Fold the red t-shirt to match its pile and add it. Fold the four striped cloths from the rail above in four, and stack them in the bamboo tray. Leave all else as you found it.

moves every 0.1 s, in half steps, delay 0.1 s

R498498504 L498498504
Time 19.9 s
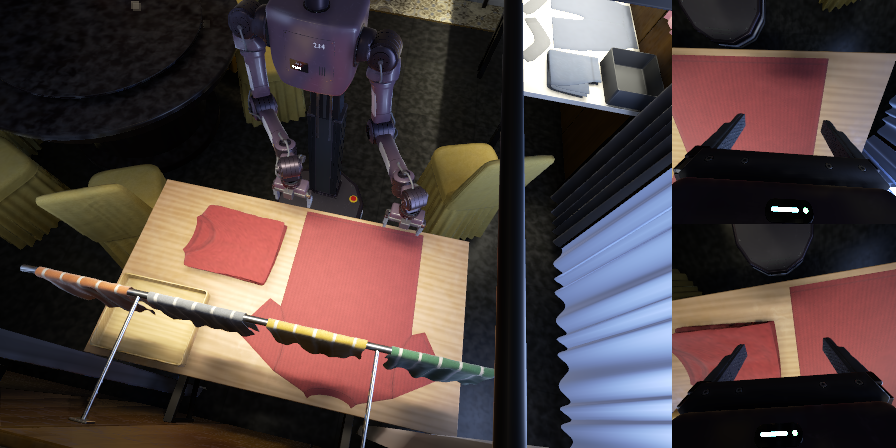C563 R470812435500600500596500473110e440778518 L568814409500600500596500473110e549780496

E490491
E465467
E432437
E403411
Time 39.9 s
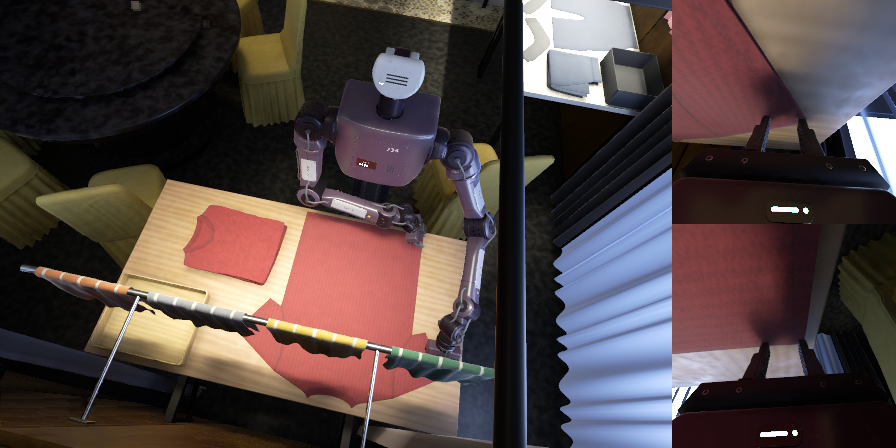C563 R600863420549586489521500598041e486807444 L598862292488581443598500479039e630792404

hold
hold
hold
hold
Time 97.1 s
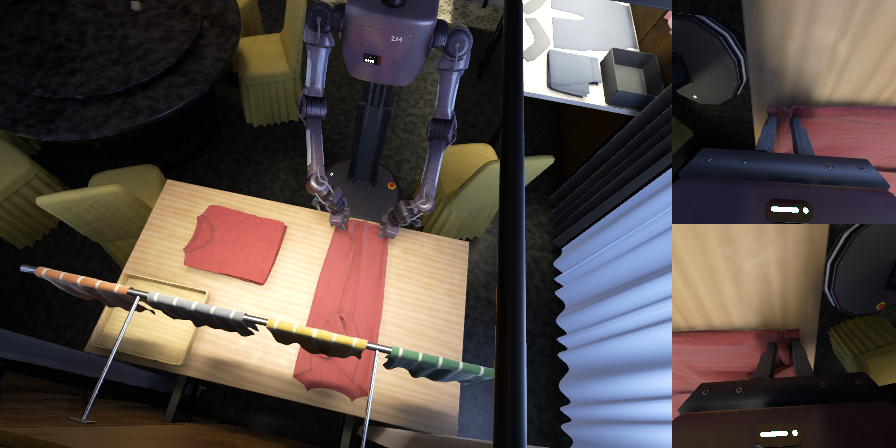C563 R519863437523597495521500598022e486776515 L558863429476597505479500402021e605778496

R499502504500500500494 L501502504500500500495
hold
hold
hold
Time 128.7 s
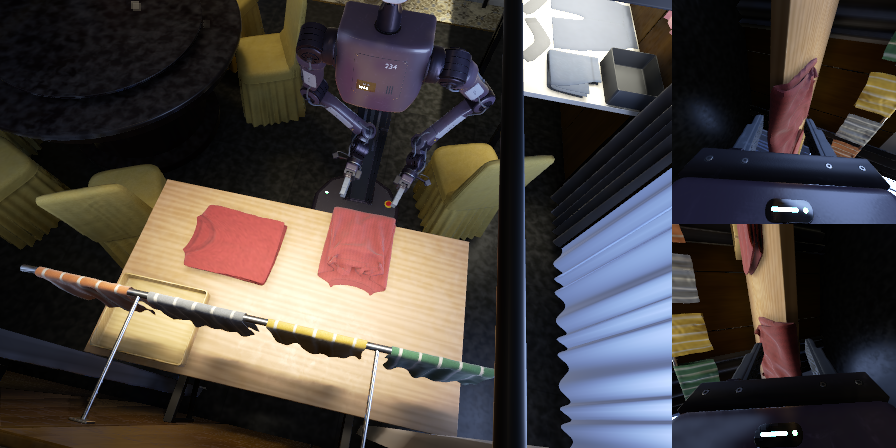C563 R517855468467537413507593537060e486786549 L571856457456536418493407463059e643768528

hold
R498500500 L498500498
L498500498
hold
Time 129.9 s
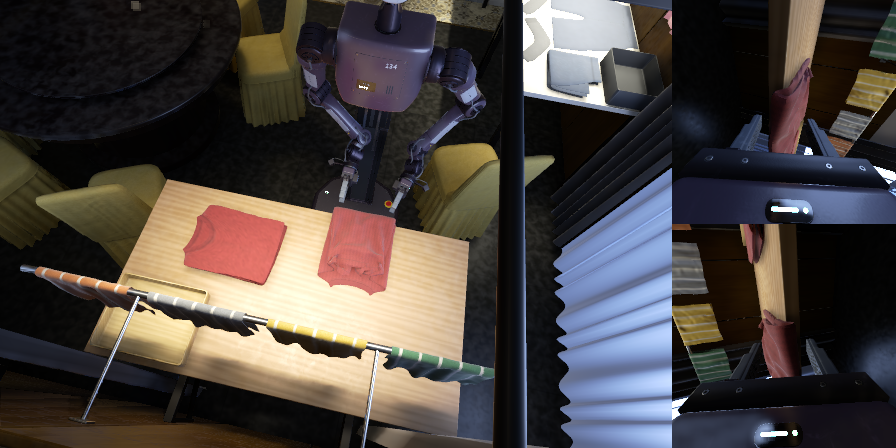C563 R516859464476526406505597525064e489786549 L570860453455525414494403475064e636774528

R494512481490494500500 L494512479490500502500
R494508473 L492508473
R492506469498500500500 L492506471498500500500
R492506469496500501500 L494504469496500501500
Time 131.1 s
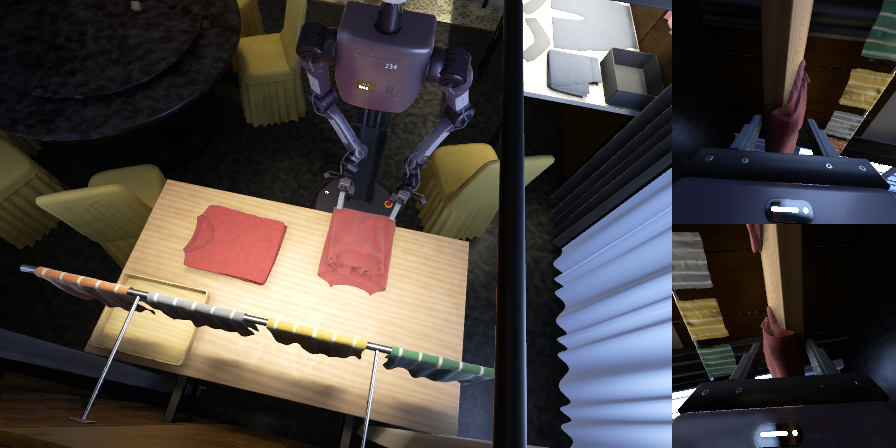C563 R514863453479517404504598517064e495788540 L568863441455517412497402483064e626781522

R498496500500500500492 L500496500500500500492
R498492502500500500484 L498492502500500500484
R498490502 L498490502
R500488502500500500476 L498488502500500500476
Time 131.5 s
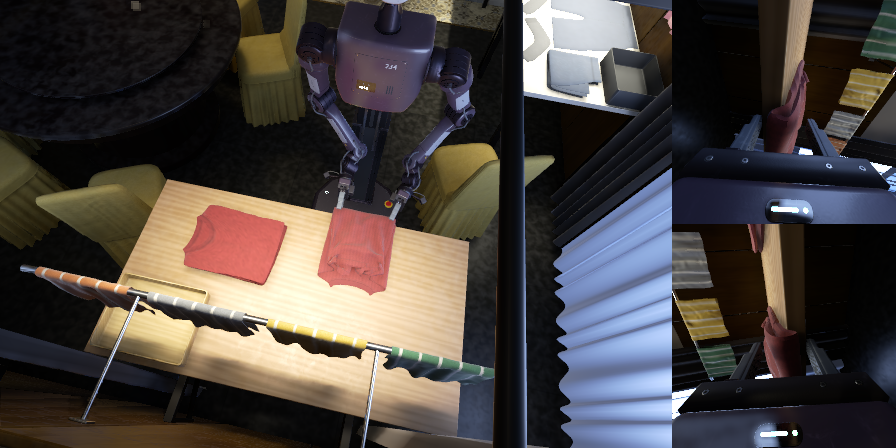C563 R514862453479518404504598517064e494788541 L568862441455517412497402483058e627781522

R500488502 L500488502
R498490502 L498490502
L498494500
hold
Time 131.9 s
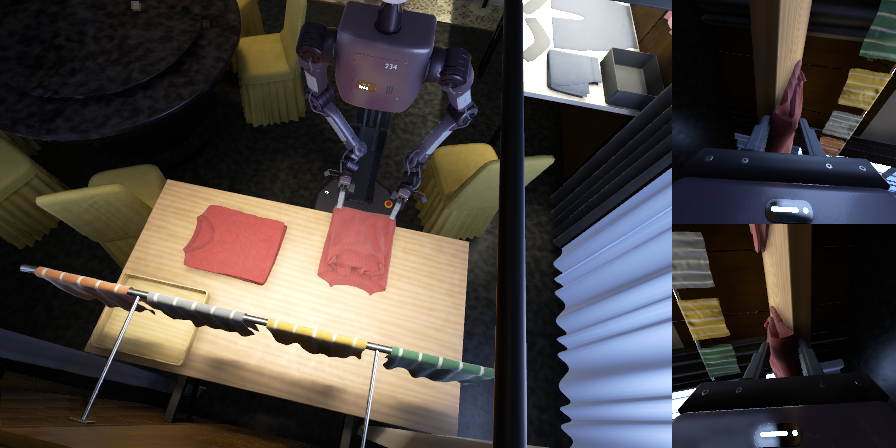C563 R514860453479518404503598517040e491788542 L568860441455517412497402483040e629780522

hold
R498498500498500500490 L500498502500500500490
R498498500498500500490 L500498502500500500490
R500500500500500500490 L498500500500500500490
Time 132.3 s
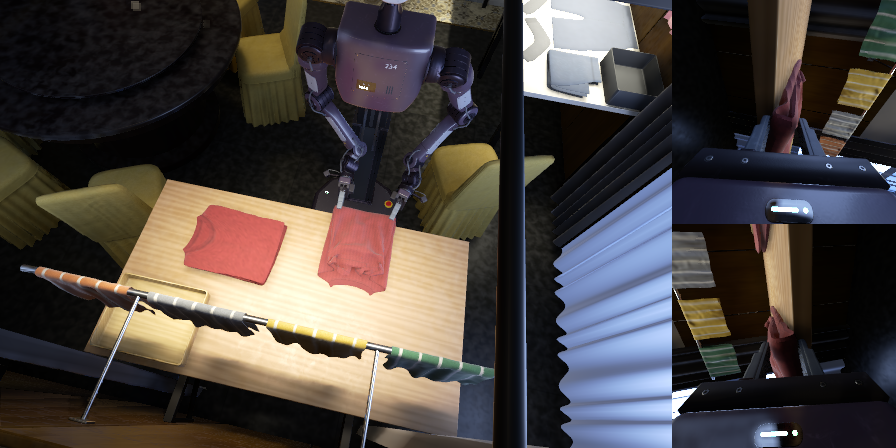C563 R514860453479517404503599517040e492788542 L568860441455517412497402483040e629780522

L498500500
hold
hold
R498498502500500498492 L500500502498500498492
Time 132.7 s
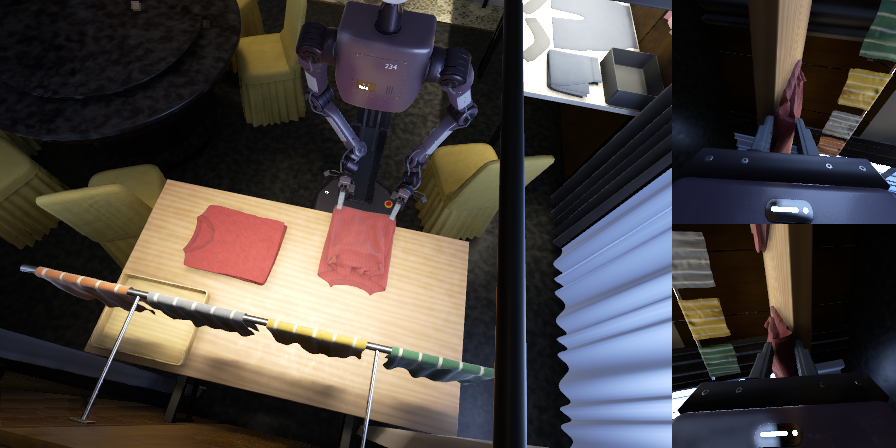C563 R514860453479517404503598517030e492788542 L568860441455517412497402483030e629780522

R498500502
R498504500500500500490 L498502500500500500490
R500504500 L498504500
R500504500
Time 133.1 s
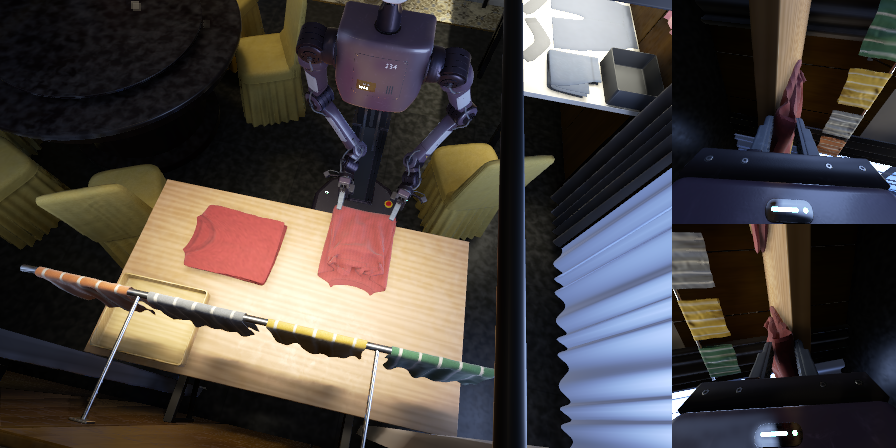C563 R514861453480517404504598517029e492788542 L568861441455517412496402483027e629780522

R498502502500500500490 L498502502500500500490
R498502502500500500490 L498502502500500500490
R498502502500500500494 L498500502500500500494
R498500500500500500494 L498500500500500500495
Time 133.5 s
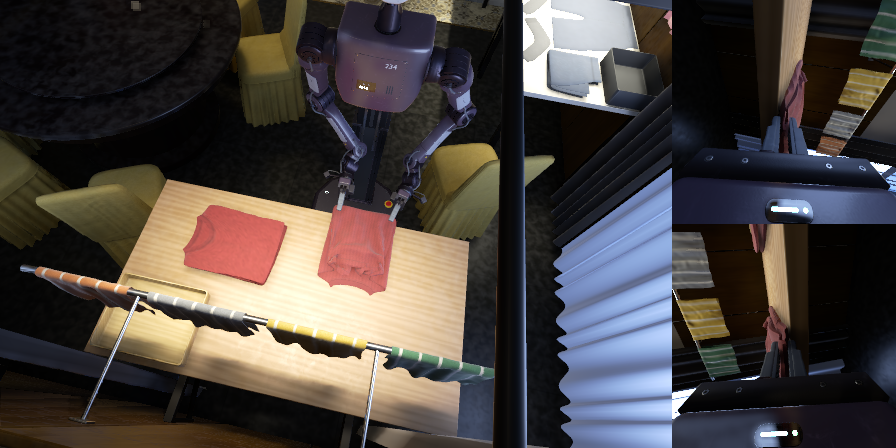C563 R514861453480517404504598517009e493788542 L568861441455517412496402483008e628780522

hold
hold
L498498502
hold
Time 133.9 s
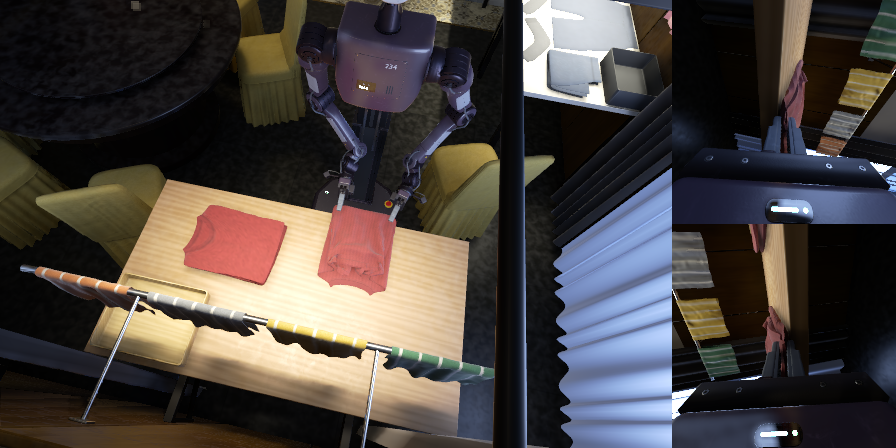C563 R514861453480517404504598517008e493788541 L568861441455517412497402483008e628780522

hold
hold
hold
hold
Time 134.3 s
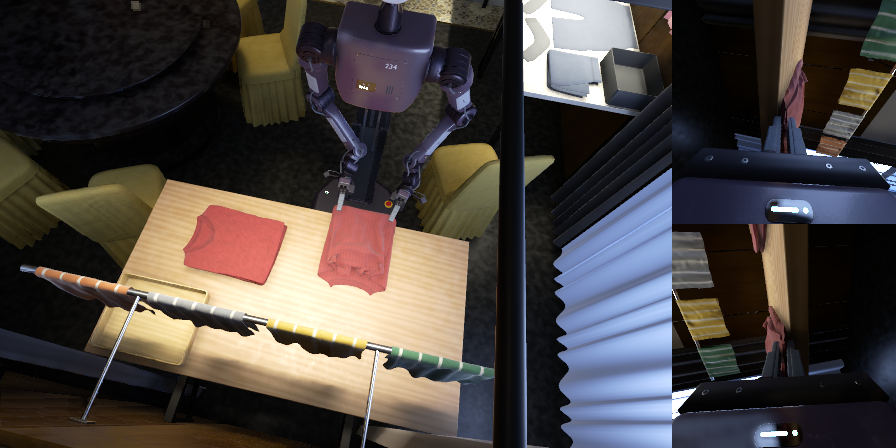C563 R514861453480518404504598517008e493788541 L568861441455517412497402483008e628780522

hold
R500496502 L500496502
R500486502e502486498 L500486502e500486500
R498470502e504468497 L498470502e498470498
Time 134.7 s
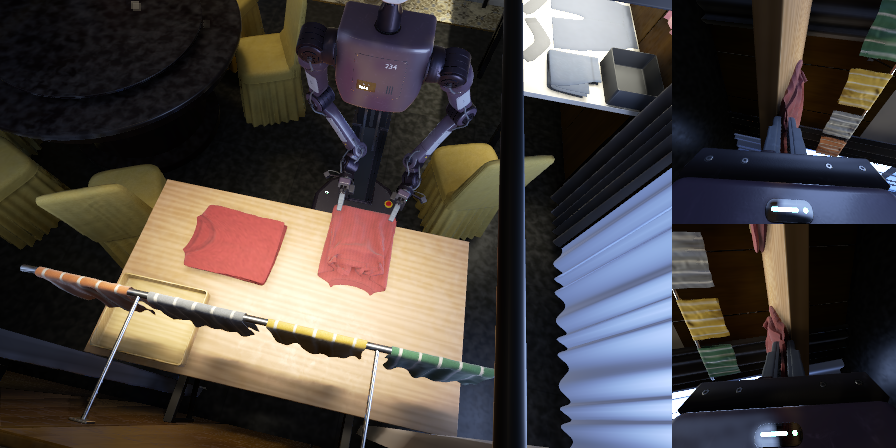C563 R514861453480518404504598517008e492788542 L568861441455517412497402483008e628780522

R498458500e502458500 L498460500e498460498
R498460502e504458499 L498460500e498460500
R498468502e504468497 L498468502e498468500
Re502484498 L500484502
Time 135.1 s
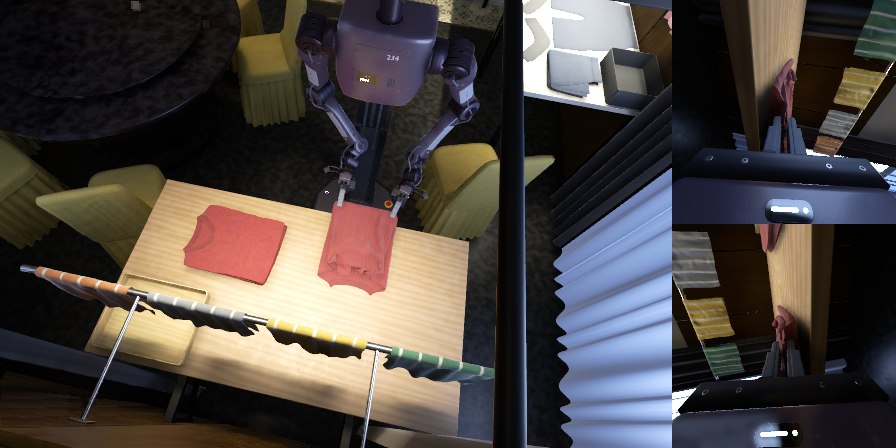C563 R514852453480518404504598517008e493780542 L568852441455517412497402483008e628772522

hold
hold
hold
R498498502
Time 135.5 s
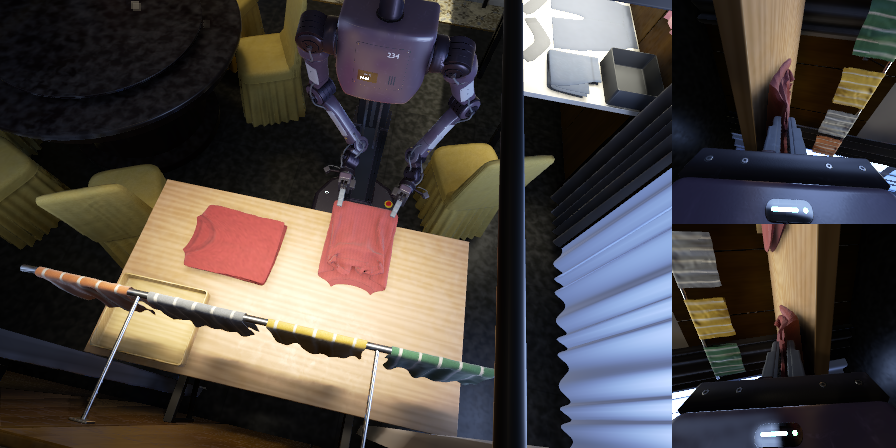C563 R514851453480518404504598517008e493778541 L568852441455517412497402483008e628770522

L498498502
R498492498502500500500 L498490498502500500500
R496474489508500498500 L496474491508502498500
R494460483514500497500 L497460484516502497500
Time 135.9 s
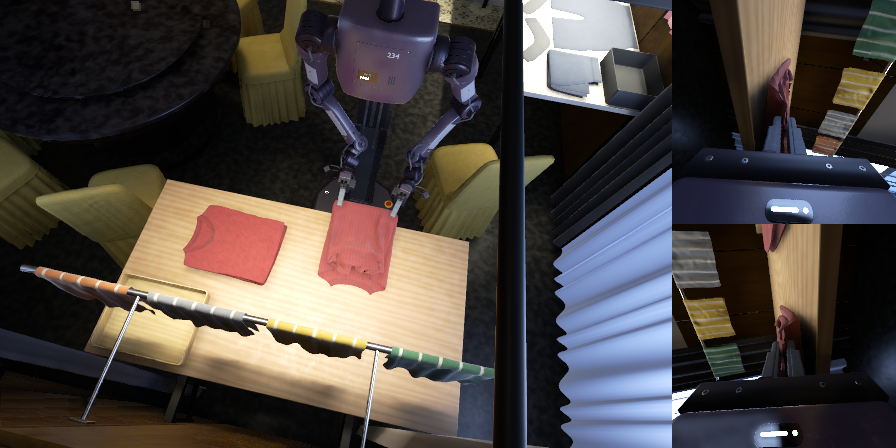C563 R514850452480519404504598519008e491778542 L567850441455518413496402481008e629770522

R494456483518500496500 L494456481518502496500
R494456483517500494500 L494456483518504496500
R494456483515500495500 L494454483516504497500
R494454481514500497500 L494452481514504497500
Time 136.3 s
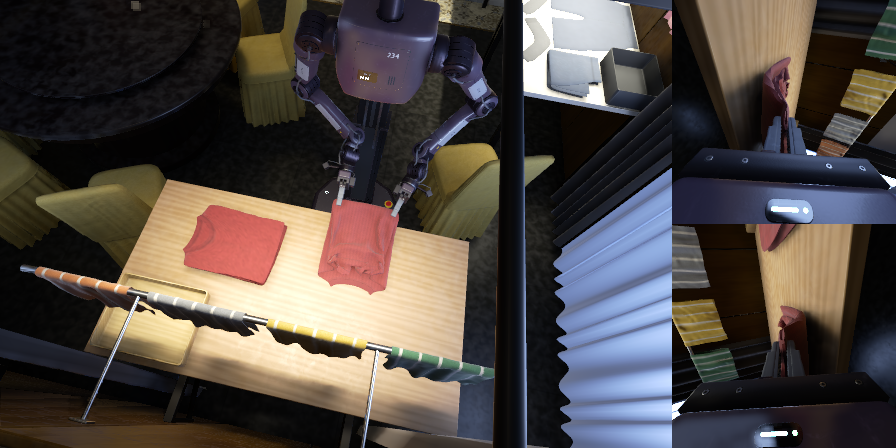C563 R513841448480533408507595532008e478776546 L566840436453531417493405468008e641763519

R494452479510500498500 L491452477512502498500
R491450475508500498500 L491450475508502500500
R489450474508500498500 L491450475506502501500
R491448473506500499500 L491450473506502499500
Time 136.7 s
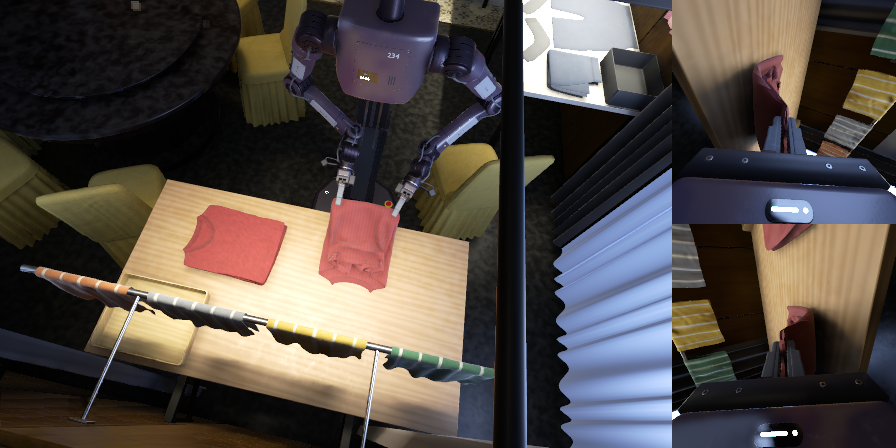C563 R511830442481540411508591540008e471775547 L565830431452538421492408461008e649757515

R489448474506500499500 L491450473508504498500
R489450474506500499500 L491450475508504500500
R491450475506500499500 L491448475506502501500
R491450475508500498500e491502484 L491450475506502501500
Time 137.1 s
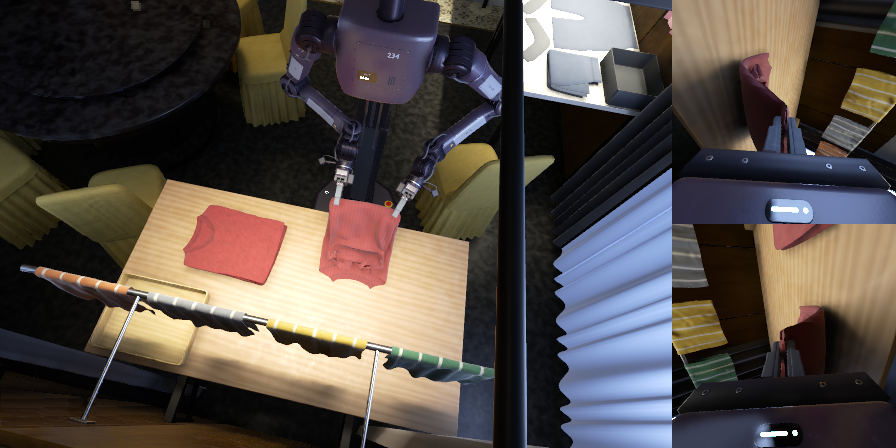C563 R509819436481545413509589544008e468774546 L563819425451543424491411455008e654753510

R491450475507500496500 L491448473508502498500
R491450473506500499500 L489450476506502499500
R489454474 L489454478
R488456472500498500500 L491456477500498502500
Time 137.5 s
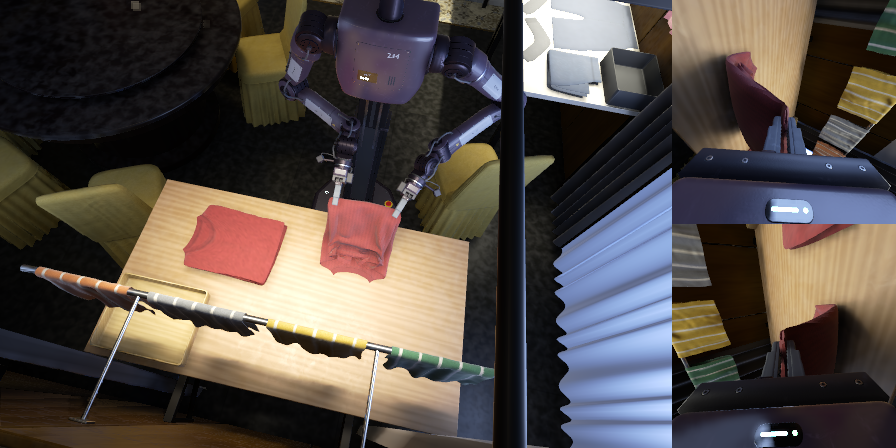C563 R507808429482550415510587549008e467775542 L561808419450547427490413452008e657749505

R488458470 L489456478
R486458472 L487458478500498500500
R486458472500498502500 L489458478500496500500
R488458472 L488458480
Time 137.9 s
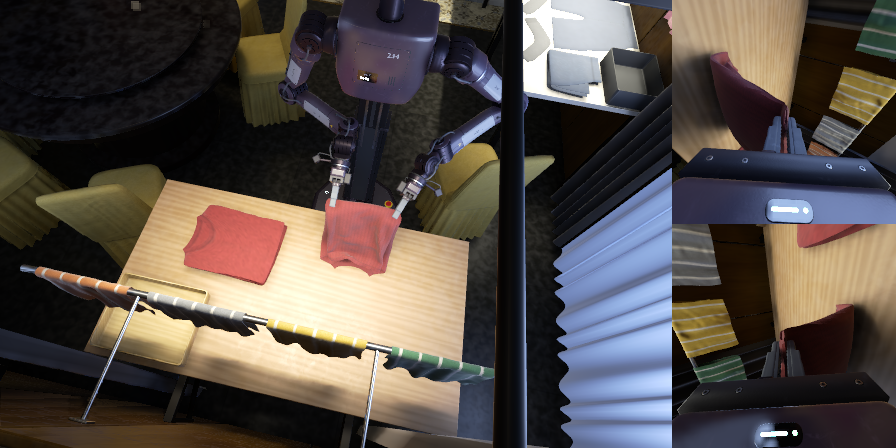C563 R505799423483550415509587549008e466776538 L559799413451546426491413451008e658748502

R488456470 L489456478500498500500
R488458472500498500500 L489456478500498502500
R488458472 L490458480500498502500
R486458472498498502500 L488458480500498500500
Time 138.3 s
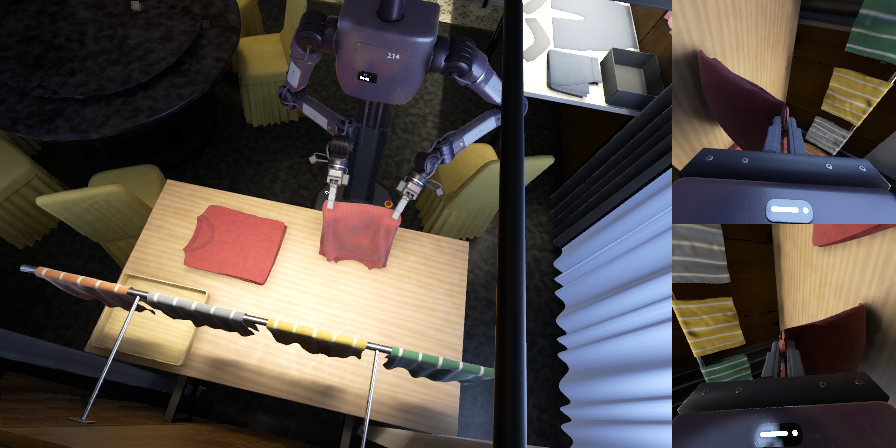C563 R502790415484550415507587550008e467777532 L557790407452546425493413451008e657749498

R488458472 L487458478500498500500
R488460472500496502500 L489460484500494502500
R488468472503492504500 L487468498503490504500
R486474472505488505500 L484474513505486503500
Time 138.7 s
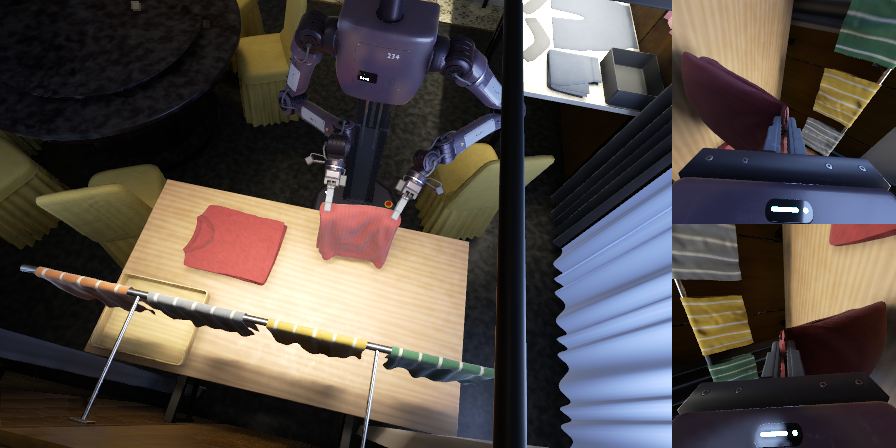C563 R500781408485550415504587550008e467777525 L554781403454546424496413450008e655751495

R487476474503486505500 L483476518505482503500
R485476475503486505500 L483474516503482504500
R485476475505486505500 L483476516503484504500
R489474474505486505500 L485476515503484504500
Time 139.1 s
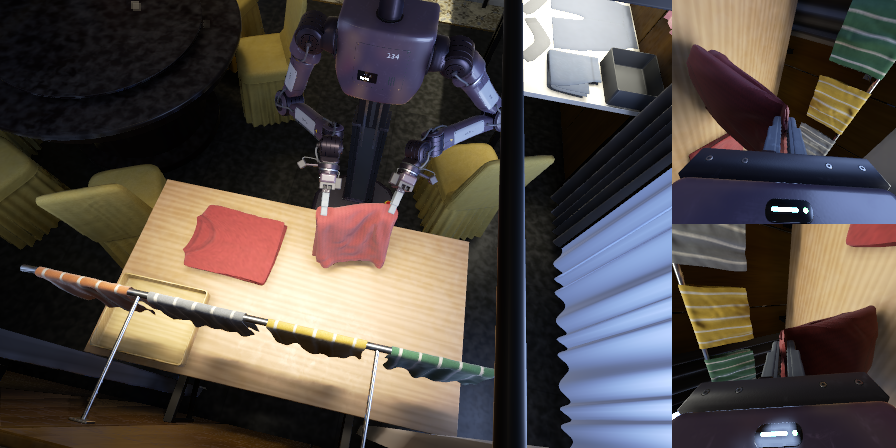C563 R497776401492552415495585553008e464776522 L551776406463548420504415447008e649758495

R489476474503486505500 L486476513503482504500
R490480480503488504500 L488480513505484503500
R494490493 L494490509
hold
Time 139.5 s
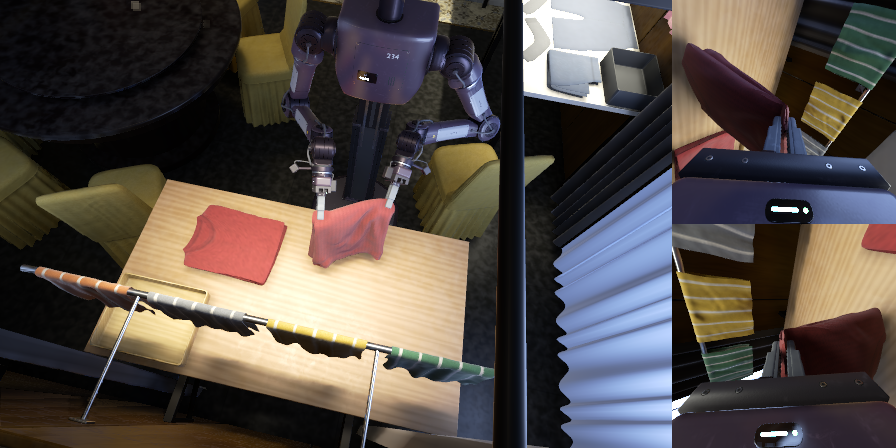C563 R494772396498555416488583554008e470777521 L548772408471549418512417445008e639766492

L501498504
R502498502
hold
hold
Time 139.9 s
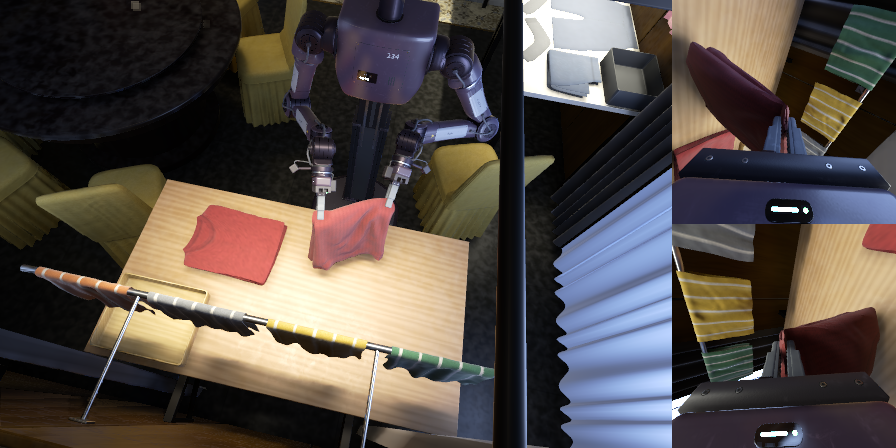C563 R495772396498555416488583554008e471778521 L548772408471549418512417446008e638766491

R498498502
L499498506
hold
hold
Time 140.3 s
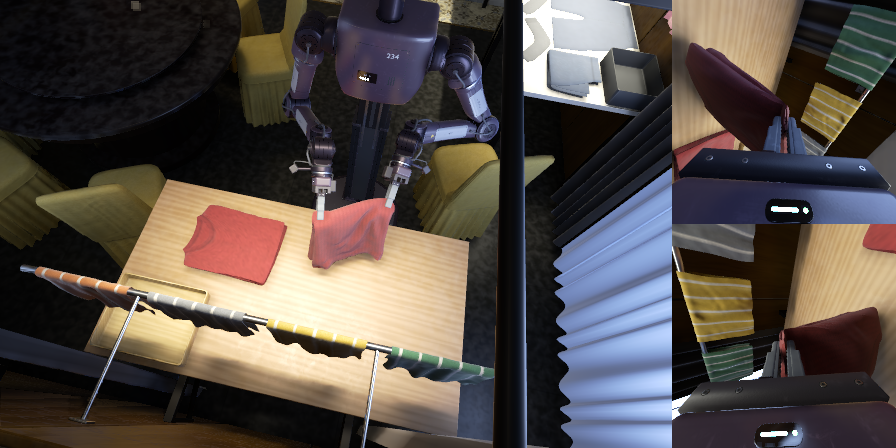C563 R495772396498555416488583554008e471778521 L548772408471549418512417446008e638766491

hold
hold
L498498502e507492486
Le521476463
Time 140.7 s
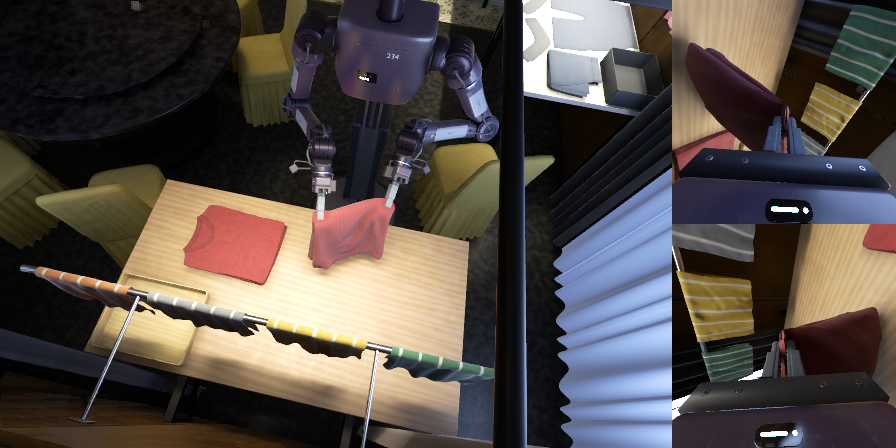C563 R495772396498555416488583554008e471778521 L548772409471549418512417446008e638766492

Le530464447
Le529460443
L499498504e524458446
Le521458451
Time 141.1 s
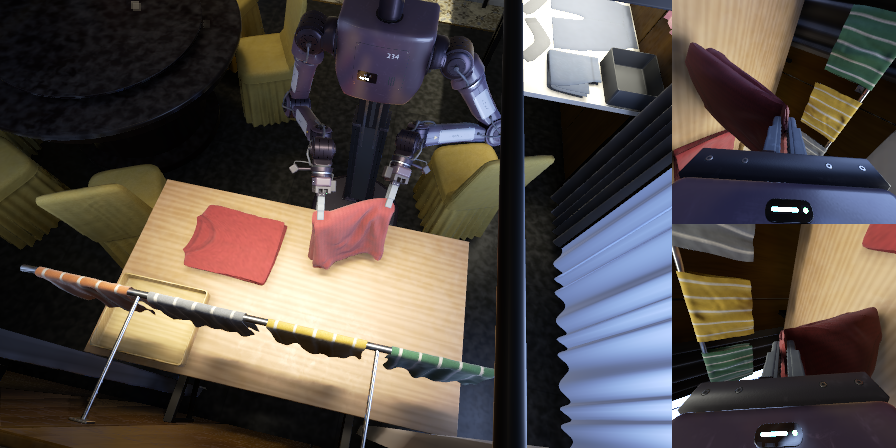C563 R495772396498555416488583554008e471778521 L548772408471549418512417446008e643759481

Le517458454
Le516458456
Le512458461
Le509458463
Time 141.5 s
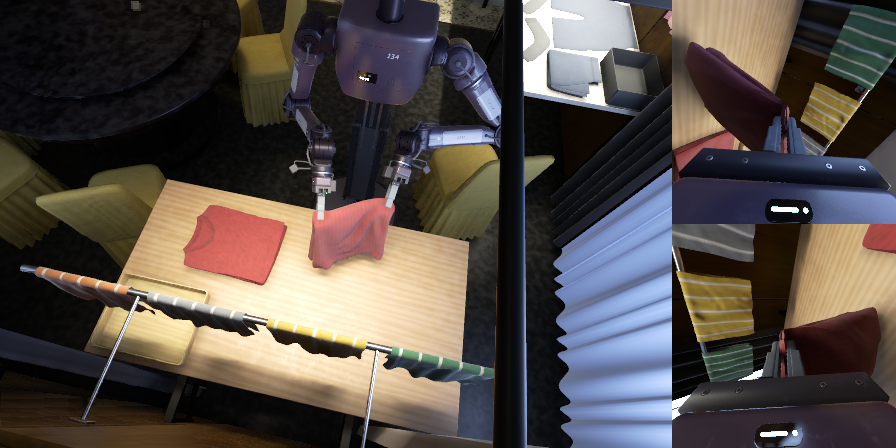C563 R495772396498555416488583554008e471778521 L548772408471549418512417446008e647749470

Le507458466
Le506460468
Le504460471
Le503460473
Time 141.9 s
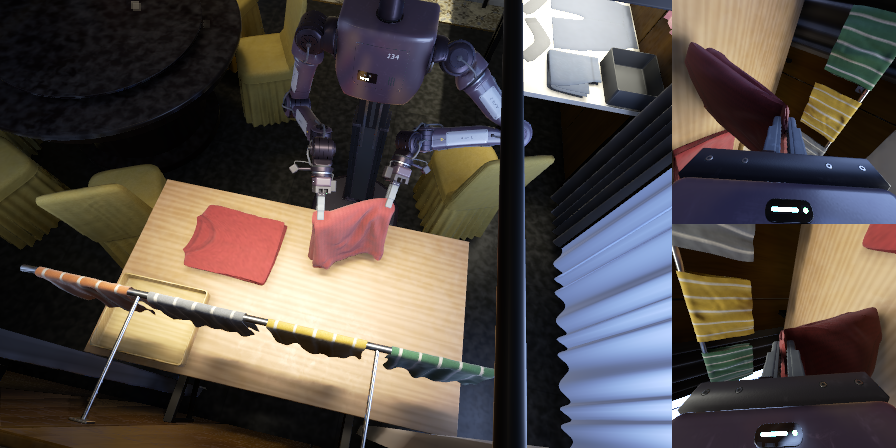C563 R495772396498555416488583554008e471778521 L548772408471549418512417446008e649740462

Le501462475
Le499462476
Le500462478
Le498464478
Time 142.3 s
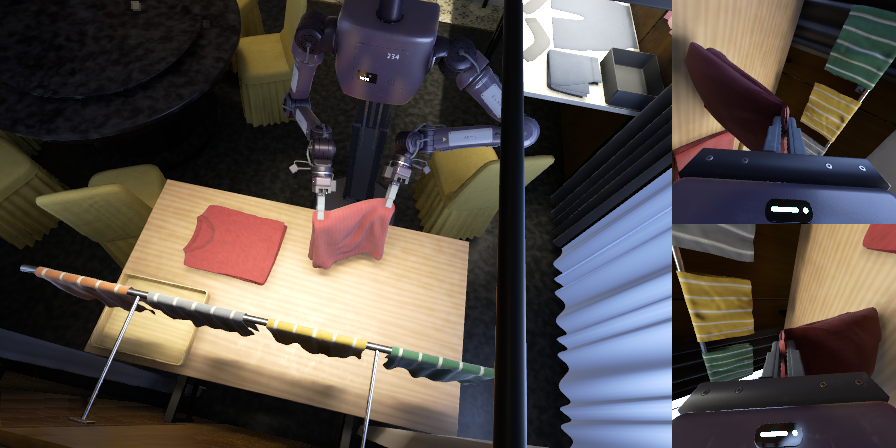C563 R495772396498554416488583554008e471778521 L548771408471549418512417446008e649731456

Le498464482
L499500506500500502500e498462482
R498498502500498502500 L499500506e497464484
R495498503501496504500 L491498514505496505500e496488491
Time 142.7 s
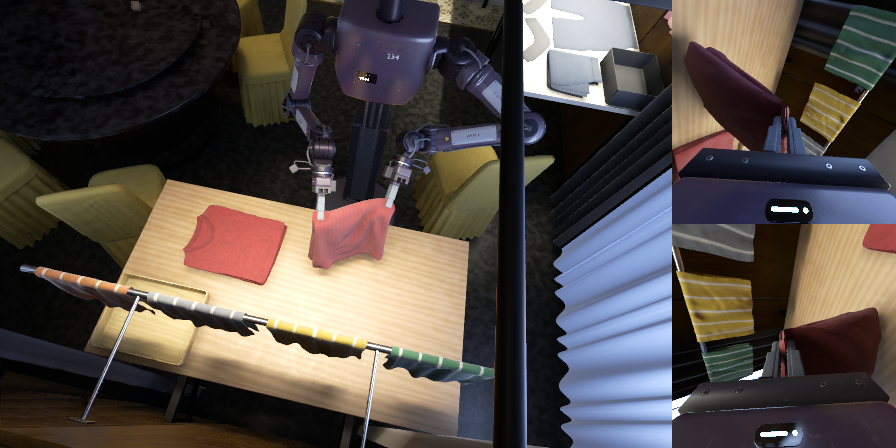C563 R495772396498555416488583554008e471778521 L548771408471549418513417446008e648722451

R490498502502496508500 L480498524510492508500e493522504
R488498502502494510500 L475500529513492512500
R486498503504494509500 L475500529513492512500
R488496500504494507500 L477500527513492512500
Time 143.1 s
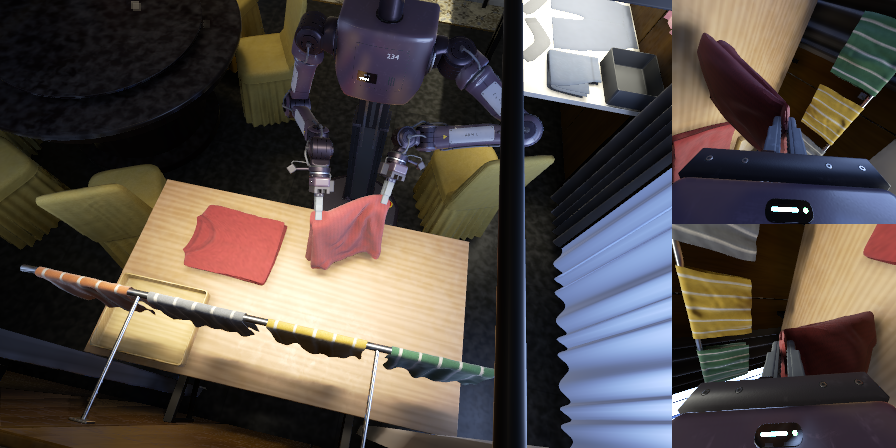C563 R492772396498556417481581555008e471778521 L544771412472553420521423441008e647724451

R488496500504494507500 L477498527513490514500
R488498500504494509500 L477498527513490514500
R488496500502492510500 L475498526513490512500
R486496501502492510500 L475498526513490512500
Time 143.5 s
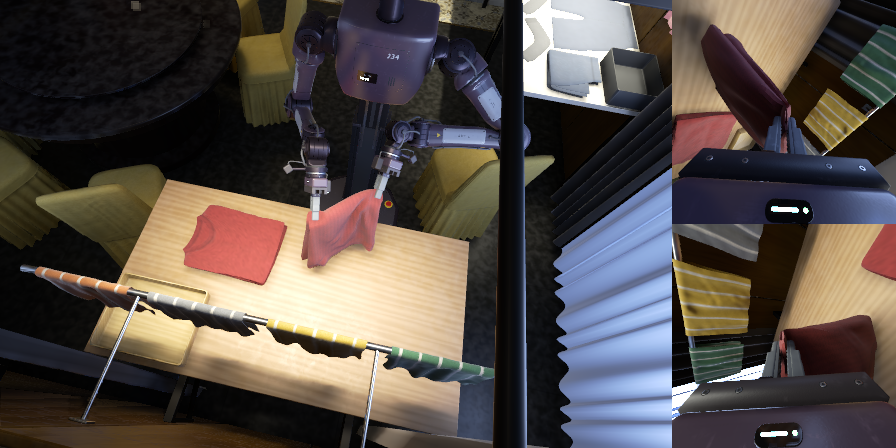C563 R490771395498558419473578556008e473778520 L539771417472559424533432435008e644736454

R486498501504494509500 L475498528511492512500
R488498500504494509500 L475498528511492512500
R488496500502494508500 L475496526513490512500
R488496500502494508500 L477498527513490512500
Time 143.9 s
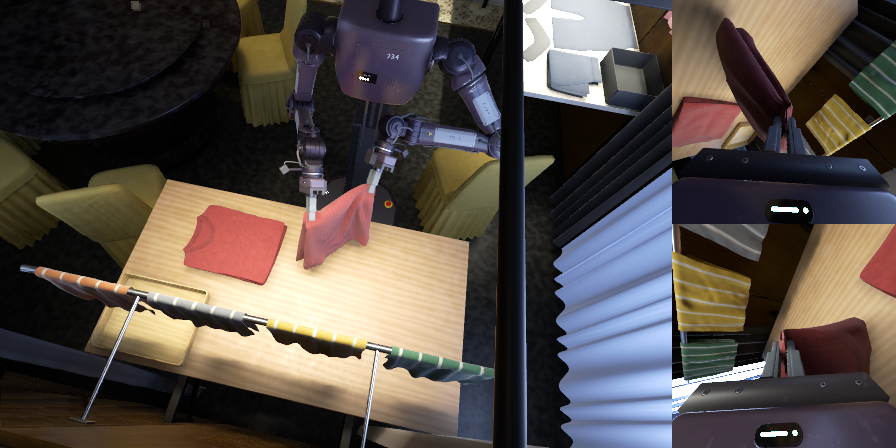C563 R487771395499560420465575556008e475778519 L533771422472563428543441432008e638743454

R488498502504494509500 L477498527513490514500
R488498502504494509500 L475496526513490514500
R488498500502494510500 L475498528513492512500
R492496500502494510500 L480498522511492512500
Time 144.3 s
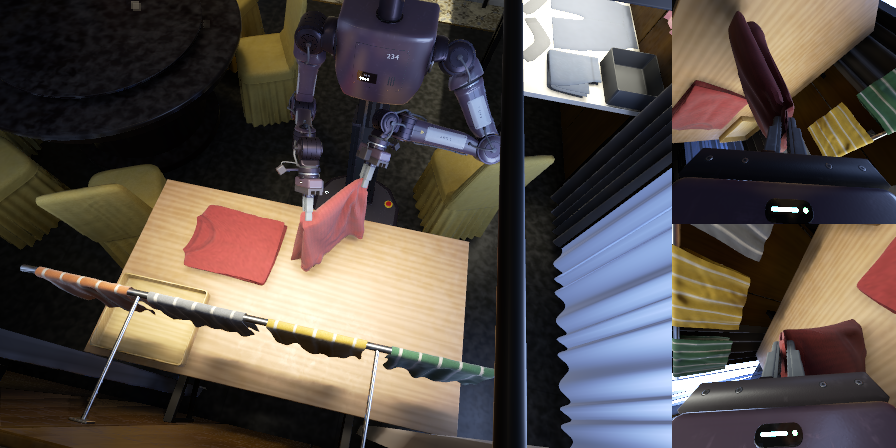C563 R484771394498562421457571556008e477779518 L528770427471568433554453430008e631749454

R496496499502492508500 L483498518509490514500
R498498498500492508500 L485500515509490516500
R500498498500494508500 L484500513509490516500
R500498498502494508500 L485498515509490516500
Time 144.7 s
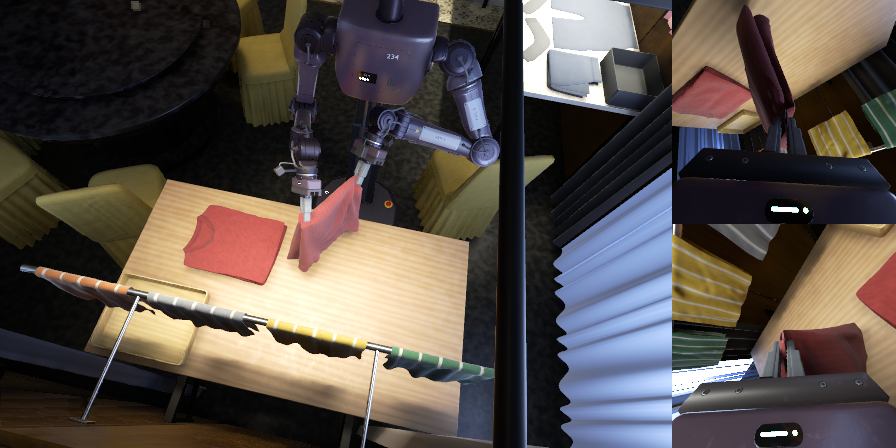C563 R483770394499562422450567554008e478779516 L524771430468570436563465431008e626753454

R498498498502492508500 L483498516509490516500
R500498500500492508500 L484498513509490516500
R500498500500494508500 L485498515509490516500
R500498498500492508500 L485498515509490516500
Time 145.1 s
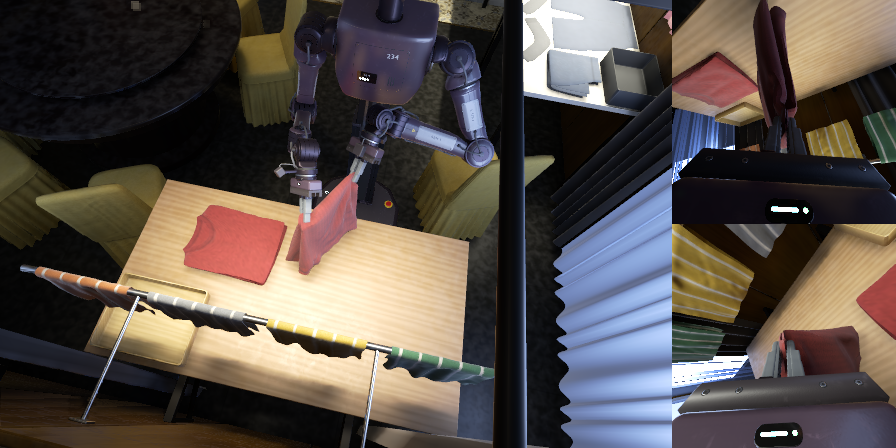C563 R483770393499563422443564552008e478778515 L520771433465571439572479434007e623756455

R498498498502492508500 L483498516509490514500
R500498498502494508500 L482498514509490514500
R500498498500494508500 L484498513509492516500
R498500498500492510500 L485498515509492516500
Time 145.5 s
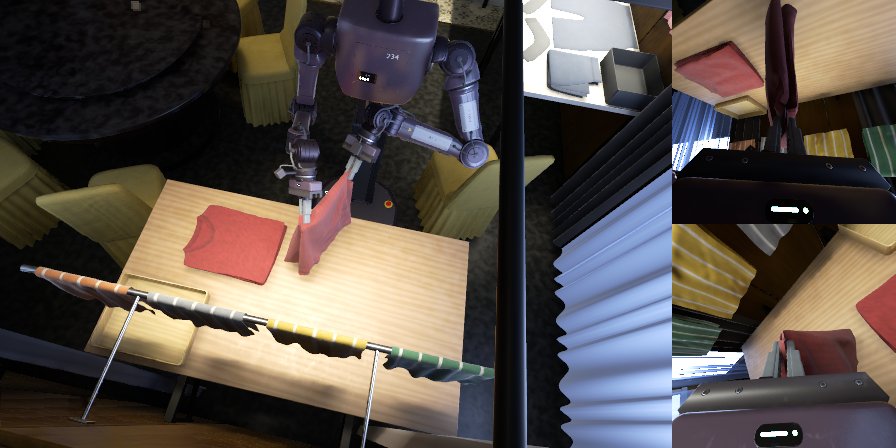C563 R483770392500564423437560550008e478778513 L516771435461571441579492439007e620758455

R500498500502492510500 L485498515509490516500
R500498500502490510500 L482498514507488515500
R502498498502488512500 L480498514507486515500
R502498498503488516500 L478496515507486515500
